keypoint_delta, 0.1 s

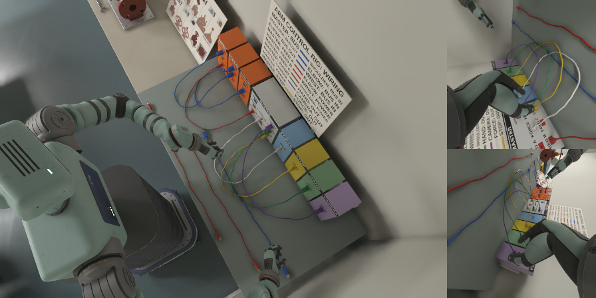R 207 1081 -19, 70 69 20, -28 1 96, 16, tips 13 19 105, 13 60 105, 5 36 62. L -15 1081 372, 46 73 51, -69 -6 72, 16, tips 13 -19 105, 13 -59 105, 5 -37 62. Base. Camera 2058, 1 95 32, 100 -1 0

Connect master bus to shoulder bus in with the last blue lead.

R505506507498503463508506474t500500500i500500501m500500500 L507505509465504511472508519i500500500m500500500 B500500500
